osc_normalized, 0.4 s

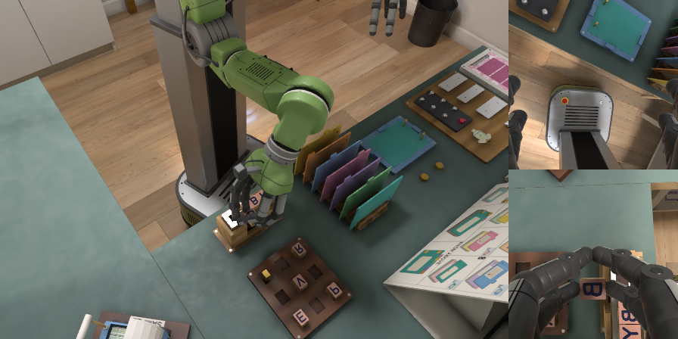R 340 -426 143, -13 -48 -87, -95 31 -2, 0, tips 18 -6 146, 18 6 147, -18 18 146, -18 -20 146. L 347 161 257, 28 -21 -94, 10 -97 24, 126, tips 18 74 147, 18 -74 147, -18 -74 147, -18 74 147. Base. Camera 559 -724 805, -33 49 -81, 82 57 1

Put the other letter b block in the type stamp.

[-0.205, 0.041, -0.124, 0.000, 0.000, 0.000, 1.00, 0.000, 0.000, 0.000, 0.000, 0.000, 0.000, 0.000, 0.000, 0.000, 0.000, 0.000, 0.000, -0.004, 0.001, 0.001, 0.000, 0.000, 0.000, -1.00, 0.000, 0.000, 0.000, 0.000, 0.000, 0.000, 0.000, 0.000, 0.000, 0.000, 0.000, 0.000, 0.000, 0.000, 0.000]
